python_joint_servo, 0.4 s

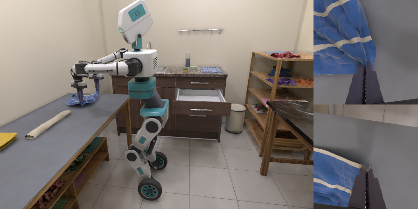R joints 99 34 -113 78 -80 73 131, 554 -225 847, 3 0 -100, -100 0 -3, 3. L joints 91 16 -101 70 94 -80 -50, 551 78 847, 3 0 -100, -97 25 -3, 3. Torso joints 325. Base. Camera -325 1417 1351, 17 -92 -35, -99 -17 -2
right.servo_j([1.726, 0.600, -1.965, 1.368, -1.397, 1.277, 2.292])
right.gripper.move(0.003)
left.servo_j([1.594, 0.276, -1.756, 1.228, 1.633, -1.392, -0.876])
left.gripper.move(0.003)
torso.move(0.325)
base.move(0.000, 0.000, 0.000)

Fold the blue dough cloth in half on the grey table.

right.servo_j([1.861, 0.646, -1.933, 1.491, -1.370, 1.368, 2.361])
right.gripper.move(0.005)
left.servo_j([1.727, 0.364, -1.733, 1.374, 1.684, -1.462, -0.711])
left.gripper.move(0.006)
